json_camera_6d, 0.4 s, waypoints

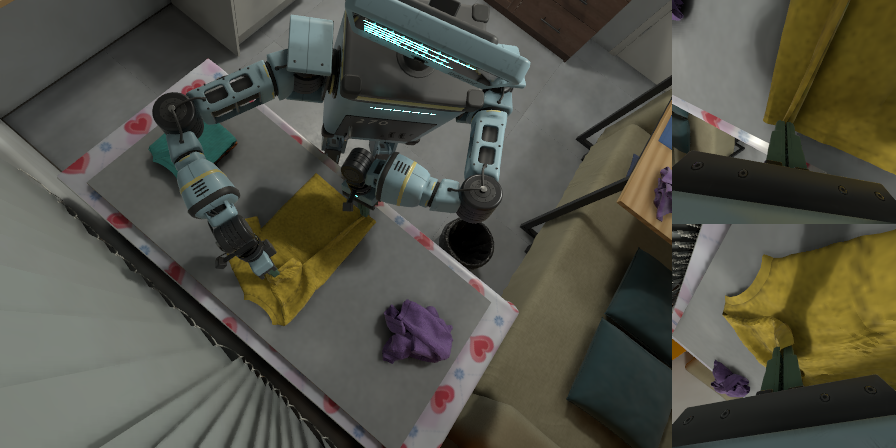R -172 131 1003, 30 52 80, -50 -63 60, 2. L 89 -37 1116, 16 55 82, -76 -46 46, 1. Base. Camera 1086, 16 -29 -95
{"right": {"position": [-0.172, 0.131, 1.003], "rotation": [-0.812, 0.579, -0.069, -0.499, -0.629, 0.596], "gripper": 0.002}, "left": {"position": [0.089, -0.037, 1.116], "rotation": [-0.626, 0.695, -0.353, -0.764, -0.457, 0.456], "gripper": 0.001}, "base": [0.000, 0.000, 0.000]}

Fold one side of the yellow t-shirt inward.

{"right": {"position": [-0.190, 0.130, 1.036], "rotation": [-0.831, 0.557, 0.018, -0.414, -0.639, 0.648], "gripper": 0.000}, "left": {"position": [0.080, -0.037, 1.131], "rotation": [-0.629, 0.694, -0.350, -0.752, -0.430, 0.499], "gripper": 0.000}, "base": [0.000, 0.000, 0.000]}
